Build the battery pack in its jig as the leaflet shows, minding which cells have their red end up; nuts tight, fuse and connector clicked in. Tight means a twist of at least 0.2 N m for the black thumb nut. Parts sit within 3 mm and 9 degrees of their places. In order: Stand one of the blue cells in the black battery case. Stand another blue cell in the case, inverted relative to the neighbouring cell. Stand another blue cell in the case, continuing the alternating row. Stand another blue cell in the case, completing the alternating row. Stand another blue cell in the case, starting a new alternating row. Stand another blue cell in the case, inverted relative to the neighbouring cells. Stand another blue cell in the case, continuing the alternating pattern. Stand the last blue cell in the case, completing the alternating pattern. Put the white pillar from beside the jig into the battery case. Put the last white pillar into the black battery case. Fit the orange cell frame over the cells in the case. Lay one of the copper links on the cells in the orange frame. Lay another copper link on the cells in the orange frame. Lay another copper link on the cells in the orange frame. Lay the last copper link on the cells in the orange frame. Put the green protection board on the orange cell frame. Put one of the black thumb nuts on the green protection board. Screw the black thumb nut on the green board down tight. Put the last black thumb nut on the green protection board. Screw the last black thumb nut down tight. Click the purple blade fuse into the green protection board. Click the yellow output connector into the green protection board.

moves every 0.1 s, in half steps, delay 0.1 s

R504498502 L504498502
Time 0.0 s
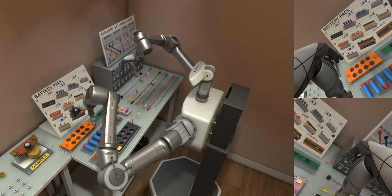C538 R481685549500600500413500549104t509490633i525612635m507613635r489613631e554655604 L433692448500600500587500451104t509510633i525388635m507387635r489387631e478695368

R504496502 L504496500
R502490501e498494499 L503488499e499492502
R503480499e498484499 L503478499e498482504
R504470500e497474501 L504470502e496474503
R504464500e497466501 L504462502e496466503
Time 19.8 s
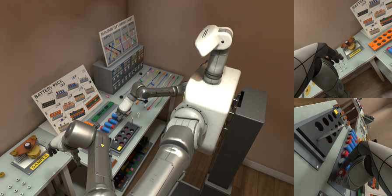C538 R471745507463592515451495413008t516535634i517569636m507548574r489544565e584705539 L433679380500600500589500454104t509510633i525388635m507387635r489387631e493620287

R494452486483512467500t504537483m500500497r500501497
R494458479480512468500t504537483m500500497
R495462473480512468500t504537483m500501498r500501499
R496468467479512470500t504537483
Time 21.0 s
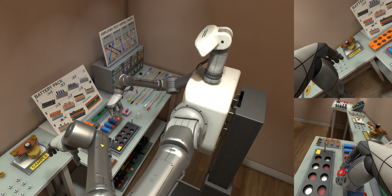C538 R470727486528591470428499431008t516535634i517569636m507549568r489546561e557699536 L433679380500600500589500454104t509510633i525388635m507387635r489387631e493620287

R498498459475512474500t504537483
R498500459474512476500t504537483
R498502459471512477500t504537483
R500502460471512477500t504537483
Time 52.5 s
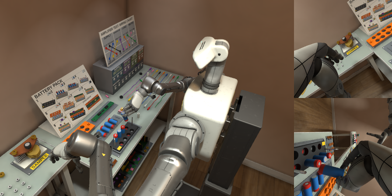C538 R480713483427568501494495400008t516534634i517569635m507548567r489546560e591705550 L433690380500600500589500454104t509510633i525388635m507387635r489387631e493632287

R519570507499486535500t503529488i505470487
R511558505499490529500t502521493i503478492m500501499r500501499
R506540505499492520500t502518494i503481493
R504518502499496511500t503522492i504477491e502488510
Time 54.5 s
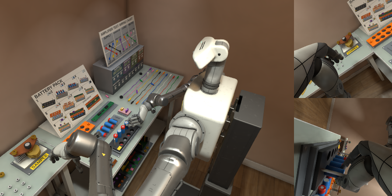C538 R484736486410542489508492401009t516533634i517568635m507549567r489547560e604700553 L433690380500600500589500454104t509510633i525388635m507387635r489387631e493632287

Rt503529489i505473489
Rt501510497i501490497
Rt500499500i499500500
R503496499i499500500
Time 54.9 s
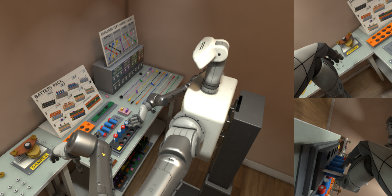C538 R484736485410542489508492401011t516532634i517569635m507549567r489547560e604700553 L433690380500600500589500454104t509510633i525388635m507387635r489387631e493632287

R503492499i500501500
R502474501t500500499
R500458500501502498500t500498500i500502500
R488458497501506485500t499494500i500505500m500498503r500498503
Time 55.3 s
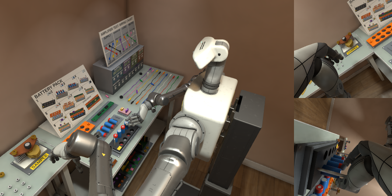C538 R484734485410542489508492401013t515531634i516570635m507549567r489547560e605700553 L433690380500600500589500454104t509510633i525388635m507387635r489387631e493632287

R472468493502510472500t499495501m500500505r500499505
R461478494503512466500m500498508r500499506
R456488494502514463500m500499508r500499506
R456494494500514462500t500501500m500500502r500499505
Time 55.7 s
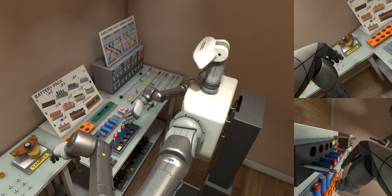C538 R478728484420560496499493400020t514525634i516575635m507547574r489545566e597706549 L433690380500600500589500454104t509510633i525388635m507387635r489387631e493632287

R456496494500514464500m499500502r500498504e409508485
R457500492498512463500m499500502
R457500492498512463500
R456500494497512465500m500500502
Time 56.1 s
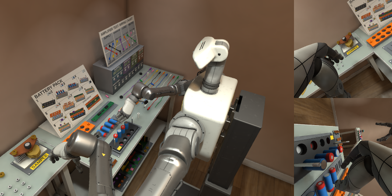C538 R469729483439579502488494401019t515526634i517576636m506547578r489543571e578708546 L433690380500600500589500454104t509510633i525388635m507387635r489387631e493632287

R456502494495514464500m500500502
R456504494495514464500
R455504496495512464500
R455504496492512465500
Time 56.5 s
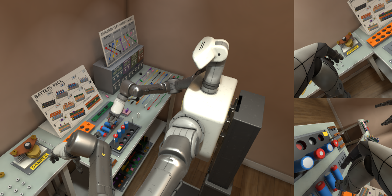C538 R460730482463593504477495403019t515526634i517576636m507547580r489543571e560704544 L433690380500600500589500454104t509510633i525388635m507387635r489387631e493632287

R455504496491512464500
R457506497491514464500
R457506497490514466500
R457508497490512466500
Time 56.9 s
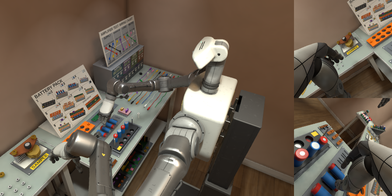C538 R452732481486599501468496405019t515526634i517576636m507547580r489543571e543698540 L433690380500600500589500454104t509510633i525388635m507387635r489387631e493632287

R457510497489512468500
R457512497487514467500
R457516497487514467500
R460520496486512469500
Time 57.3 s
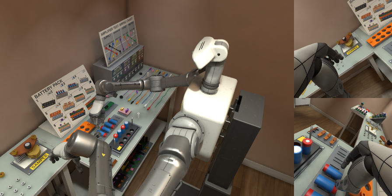C538 R444735480511599492459498409019t515526634i517576636m507547580r489543571e529692532 L433690380500600500589500454104t509510633i525388635m507387635r489387631e493632287

R467522495485512471500
R479520497487510476500
R492516498493508483500
R500510500497504492500
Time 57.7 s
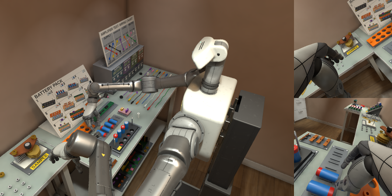C538 R437739478532593480451498413019t515526634i517576636m507547580r489543571e517687521 L433691380500600500589500454104t509510633i525388635m507387635r489387631e493632287

hold
R504498502
hold
R504500502t500502500i499498500
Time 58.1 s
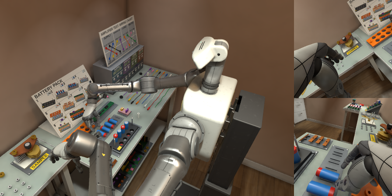C538 R437741478535591478449499414019t515526634i517576636m507547580r489543571e516686519 L433690380500600500589500454104t509510633i525388635m507387635r489387631e493632287

R506506501500504500500t500504499i500496499
R512514499500506500500t501511498i501490498m500500498r500500498
R515520496t500502500i500498500m500500501r500500501
R514524494t500505499i500495499m500500499r500500499
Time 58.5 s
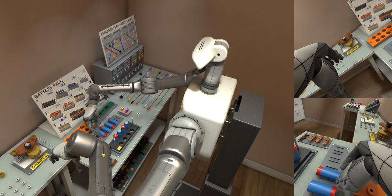C538 R437742478534591478447499415012t515531634i517571635m507547579r489543571e517688520 L433691380500600500589500454104t509510633i525388635m507387635r489387631e493632287

R510520494t499495501i499504501m500500501r500500501
R509516495
Rt499495501
Rt499495501
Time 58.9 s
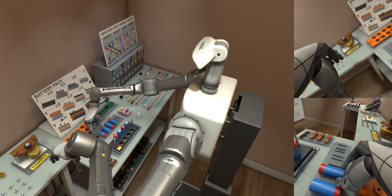C538 R439747476534591477447499415012t515532634i516573635m507547580r489543571e519691519 L433691380500600500589500454104t509510633i525388635m507387635r489387631e493632287

Rt499494501
hold
Rt500497501i500498500
Rt500499500i500495500
Ri500495500
Rt500499500i500499500
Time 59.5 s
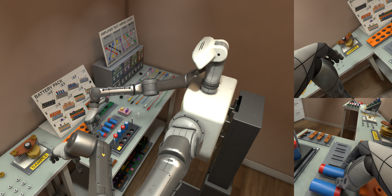C538 R439747476534591478447499415012t515531634i516572636m507547580r489543571e519691519 L433690380500600500589500454104t509510633i525388635m507387635r489387631e493632287

Rt501513497i502486496m500500499r500500499
Rt503527491i505472489m500500497r500500497
R504498502t504537484i507463482m500500496
R504484502t503533486i505466484r500500497
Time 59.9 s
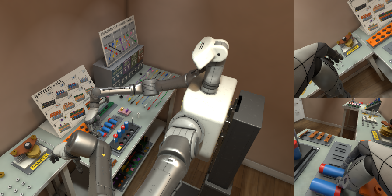C538 R439747477535591478447499415009t516533634i517570636m507547579r489543571e519691519 L433690380500600500589500454104t509510633i525388635m507387635r489387631e493632287

R504466500501500503500t502524491i503474490m500500497r500500497
R505444498508494515500t501516495i502482494m500500497r500500497
R509428495514490527500t501515495i502483494m500500497r500501497
R512422495516486532500t502519493i503479492m500500497r500501497
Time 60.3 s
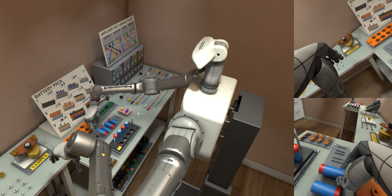C538 R439741477531593480448499414008t516534634i517569635m507547574r489543566e521691522 L433691380500600500589500454104t509510633i525388635m507387635r489387631e493632287

R514424494516486532500t502524492i503476491m500500497r500501497
R517426493515486534500t503528489i504473489m500500497r500501497
R520428492513486533500t504531487i506470487m500501497
R526430488513486533500t504535485i507467485r500501499
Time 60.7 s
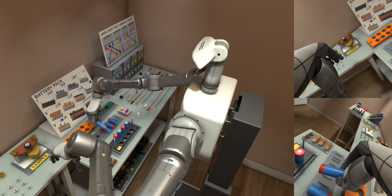C538 R441726476508600494457498410008t516533634i516569635m507547570r489545562e526689531 L433690380500600500589500454104t509510633i525388635m507387635r489387631e493632287

R532432484512486535500t504536484i507465483m500502499r500502499
R544442479510486534500t504536484
R552456474510486534500t504536484
R561476470510486534500t504536484
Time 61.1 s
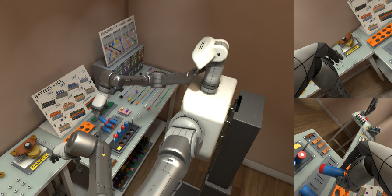C538 R446712473482598503467497406009t516534634i516569635m507549568r489547560e532689538 L433690380500600500589500454104t509510633i525388635m507387635r489387631e493632287

R568490466508484535500t504536484
R571500463507484537500t504536484
R571502463505486536500t504536484
R570504465505486536500t504536484
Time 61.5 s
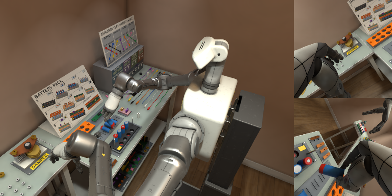C538 R458708466457590506479497402009t516534634i517569635m507549568r489547560e543696541 L433690380500600500589500454104t509510633i525388635m507387635r489387631e493632287

R569508467505486536500t504536484
R567520468503486535500t504536484e582564482
R560534469502486537500t504536484
R547550476500486536500t504536484
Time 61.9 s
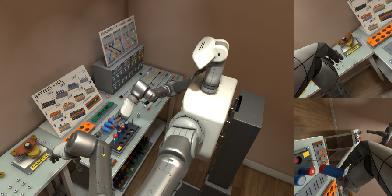C538 R472710458434575504490496401009t516534634i517569635m507549568r489547560e559708539 L433690380500600500589500454104t509510633i525388635m507387635r489387631e493632287

R536562484500486538500t504536484
R526570493500486538500t503533486i506468485
R519570498499486535500t503527489i505473489m500500499
R512558499498490528500t502526490i504474490
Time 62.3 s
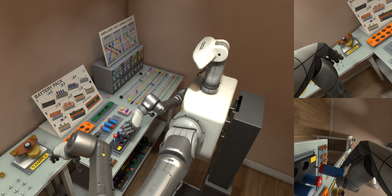C538 R479721454416554496501495400009t516534634i517569635m507549568r489547560e582718535 L433690380500600500589500454104t509510633i525388635m507387635r489387631e493632287

R506540501499492520500t501519494i500480493r500500499
R504518502499496511500t501515495i499484494
R504506502t502516495i503484495
Rt502516495r500500501
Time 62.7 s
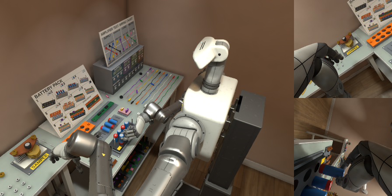C538 R480730454409541491508495400010t516533634i516569635m507549567r489547559e591719535 L433690380500600500589500454104t509510633i525388635m507387635r489387631e493632287

Rt501516495
R502498501t501516495m500500501
R499502502499500497500t501516495
R498504504500500496500t501516495
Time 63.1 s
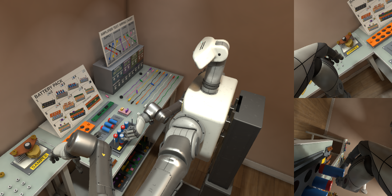C538 R480730454409541491508494400010t516533634i517569635m507549567r489547560e591719535 L433690380500600500589500454104t509510633i525388635m507387635r489387631e493632287

R498508504t502516495
R501512503t502516495
R504516502t502516495
R504516500t502516495
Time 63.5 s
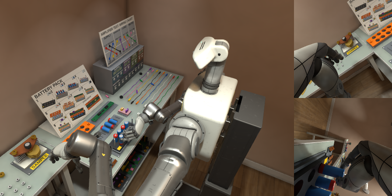C538 R479733454410543491508494400010t516533634i517569635m507549568r489547560e590719536 L433690380500600500589500454104t509510633i525388635m507387635r489387631e493632287

R502514501t502518494i502482494
R502512501t502522492i503478492
Rt503526490i504474490
Rt503529488i505471488
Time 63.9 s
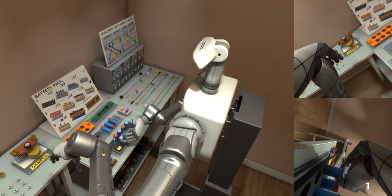C538 R479736454410543491508494400009t516533634i516569635m507549568r489547560e591719535 L433690380500600500589500454104t509510633i525388635m507387635r489387631e493632287

Rt504533486i506468485
Rt504535484i505464482
Rt503527490i502471488
Rt501510497i502490497
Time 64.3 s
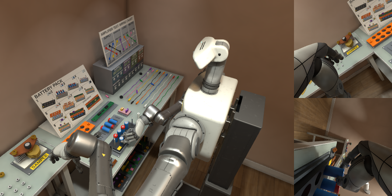C538 R479736454410543490508494400008t516534633i518569635m507549568r489547560e591719535 L433690380500600500589500454104t509510633i525388635m507387635r489387631e493632287

R502496501t500501500i503501501
Rt500500499
R503492499i501501500
R502476501t500500499i501500500
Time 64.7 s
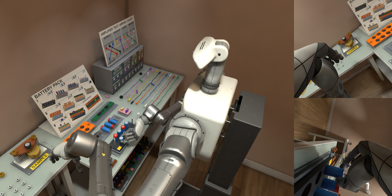C538 R479736454410543491508494400011t516533634i519572636m507549568r489547560e591719535 L433690380500600500589500454104t509510633i525388635m507387635r489387631e493632287

R501456503499500497500t500498500i502502500
R496446505501506485500t500497500i502503499e466494506
R488444510502510472500t499495501i499502500m500499505r500498504e441492502
R476450517501512465500i497501500m500499506r500499505
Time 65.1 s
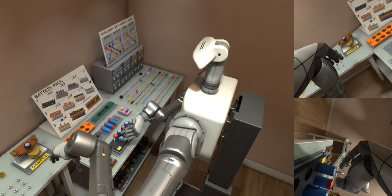C538 R479730455411545491507494400013t516532633i520573636m507549568r489547560e587718536 L433690380500600500589500454104t509510633i525388635m507387635r489387631e493632287

R465460525500514462500t499497501i496501500m500500506r500499506
R460472532500514462500m500500506r500499506
R457484537500512464500m500499505
R455490538498512463500m500499504r500499503
